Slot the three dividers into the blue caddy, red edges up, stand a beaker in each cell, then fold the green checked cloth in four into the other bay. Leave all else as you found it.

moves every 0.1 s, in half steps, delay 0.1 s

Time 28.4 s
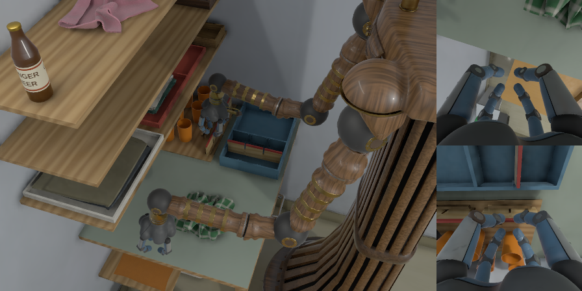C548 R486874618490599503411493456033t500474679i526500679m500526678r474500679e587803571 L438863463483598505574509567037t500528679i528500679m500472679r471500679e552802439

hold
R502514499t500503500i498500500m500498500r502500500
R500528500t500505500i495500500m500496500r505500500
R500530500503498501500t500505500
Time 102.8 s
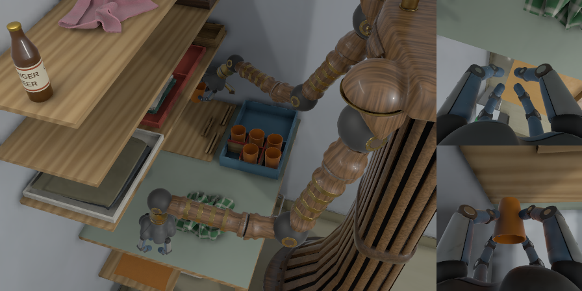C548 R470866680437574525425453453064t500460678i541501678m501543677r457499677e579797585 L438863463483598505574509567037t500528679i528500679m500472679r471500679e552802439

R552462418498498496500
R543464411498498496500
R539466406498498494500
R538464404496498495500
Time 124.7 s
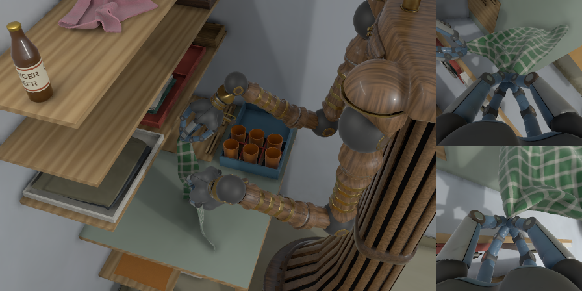C548 R464799535435574485465452419010t500479675i507496676m500508677r493497676e596805558 L477799477461572557576560475000t500510679i510500679m500490679r491500677e590807452

hold
R503498501
hold
hold
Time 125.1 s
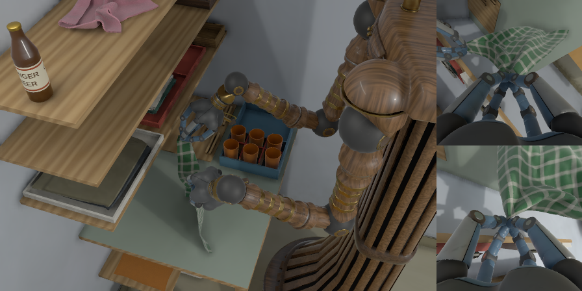C548 R464799535435574485465452419010t500479675i507496676m500508677r493497676e596805558 L478799477461572557576560475000t500510679i510500679m500490679r491500677e590807452

hold
hold
hold
hold
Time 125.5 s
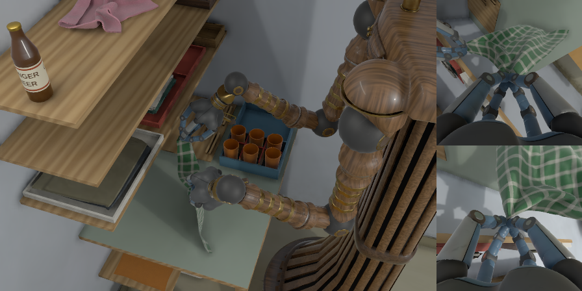C548 R464799535435574485465452419010t500479675i507496676m500508677r493497676e596805558 L477799477461572557576560475000t500510679i510500679m500490679r491500677e590807452

hold
hold
hold
hold
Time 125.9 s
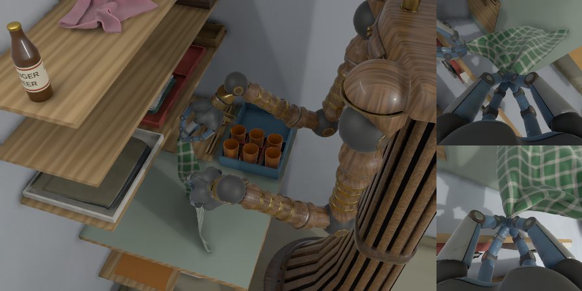C548 R464799535435574485465452419010t500479675i507496676m500508677r493497676e596805558 L478799477461572557576560475000t500510679i510500679m500490679r491500677e590807452

hold
hold
hold
hold
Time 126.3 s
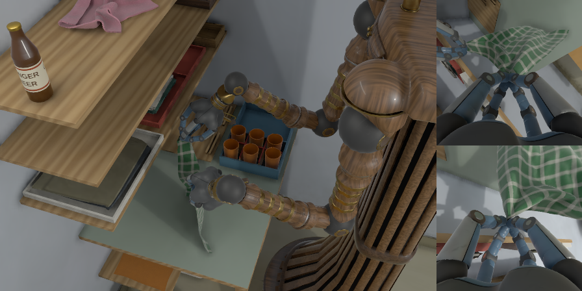C548 R464799535435574485465452419010t500479675i507496676m500508677r493497676e596805558 L478799477461572557576560475000t500510679i510500679m500490679r491500677e590807452

hold
hold
hold
hold
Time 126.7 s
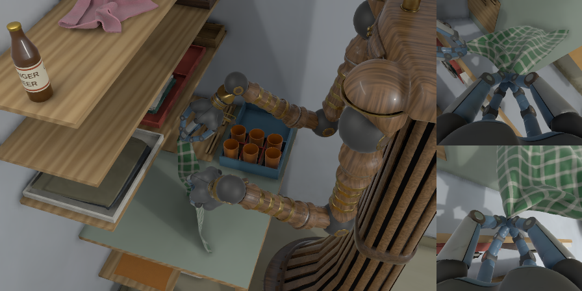C548 R464799535435574485465452419010t500479675i507496676m500508677r493497676e596805558 L478799477461572557576560475000t500510679i510500679m500490679r491500677e590807452

hold
hold
hold
hold
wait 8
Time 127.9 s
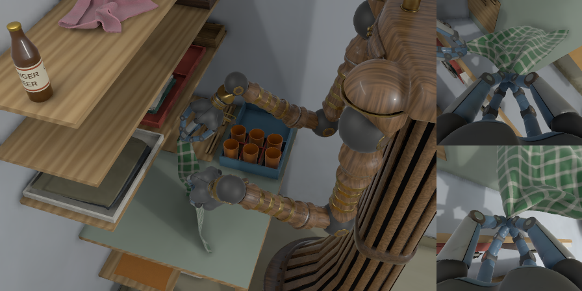C548 R464799535435574485465452419010t500479675i507496676m500508677r493497676e596805558 L478799477461572557576560475000t500510679i510500679m500490679r491500677e590807452

hold
hold
hold
hold
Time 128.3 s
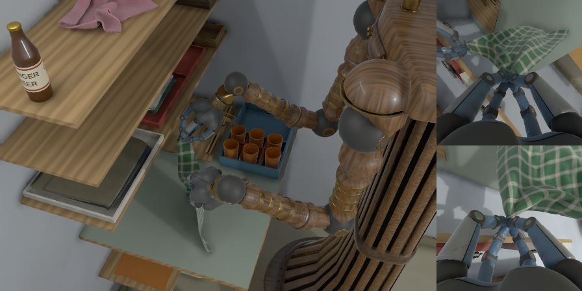C548 R464799535435574485465452419010t500479675i507496676m500508677r493497676e596805558 L478799477461572557576560475000t500510679i510500679m500490679r491500677e590807452

hold
hold
hold
hold
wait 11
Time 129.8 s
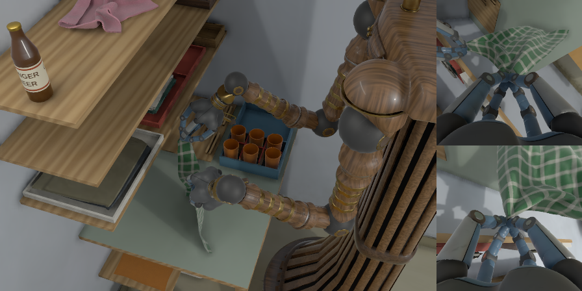C548 R464799535435574485465452419010t500479675i507496676m500508677r493497675e596805558 L478799477461572557576560475000t500510679i510500679m500490679r491500677e590807452

hold
hold
hold
hold
hold
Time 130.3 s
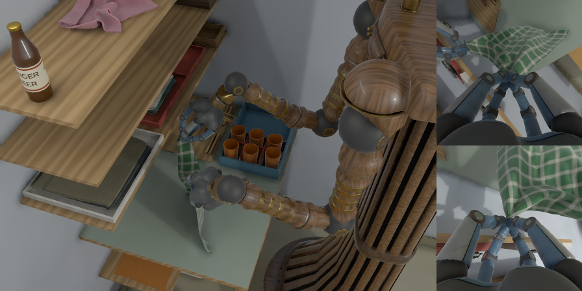C548 R464799535435574485465452419010t500479675i507496676m500508677r493497675e596805558 L478799477461572557576560475000t500510679i510500679m500490679r491500677e590807452

hold
hold
hold
hold
hold
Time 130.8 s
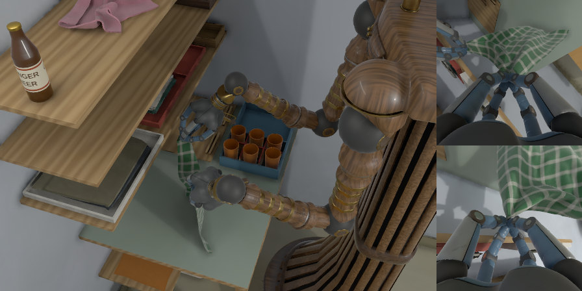C548 R464799535435574485465452419010t500479675i507496676m500508677r493497675e596805558 L478799477461572557576560475000t500510679i510500679m500490679r491500677e590807452

hold
hold
hold
hold
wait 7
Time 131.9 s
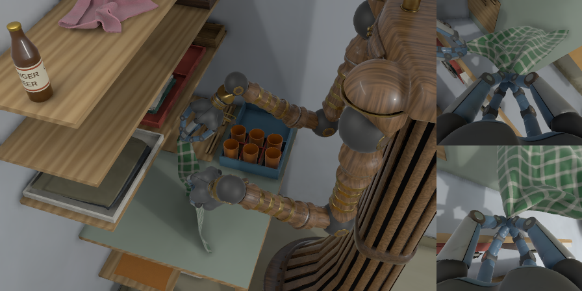C548 R464799535435574485465452419010t500479675i507496676m500508677r493497675e596805558 L478799477461572557576560475000t500510679i510500679m500490679r491500677e590807452

hold
hold
hold
hold
